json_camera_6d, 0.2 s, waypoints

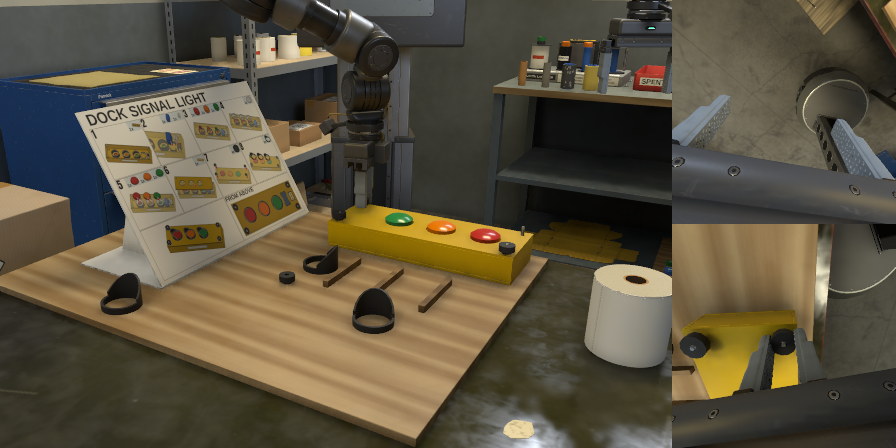R 54 -48 1243, 0 94 34, 35 -32 88, 23. L 559 -257 1203, 0 94 35, -100 0 -1, 110. Base. Camera 458, 0 -94 -34
{"right": {"position": [0.054, -0.048, 1.243], "rotation": [-0.935, -0.122, 0.332, 0.354, -0.321, 0.879], "gripper": 0.023}, "left": {"position": [0.559, -0.257, 1.203], "rotation": [0.006, 0.346, -0.938, -1.000, 0.002, -0.006], "gripper": 0.110}, "base": [0.000, 0.000, 0.000]}

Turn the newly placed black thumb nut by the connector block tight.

{"right": {"position": [0.052, -0.049, 1.244], "rotation": [-0.195, -0.339, 0.920, 0.981, -0.066, 0.183], "gripper": 0.013}, "left": {"position": [0.558, -0.257, 1.204], "rotation": [0.006, 0.345, -0.938, -1.000, 0.003, -0.005], "gripper": 0.110}, "base": [0.000, 0.000, 0.000]}
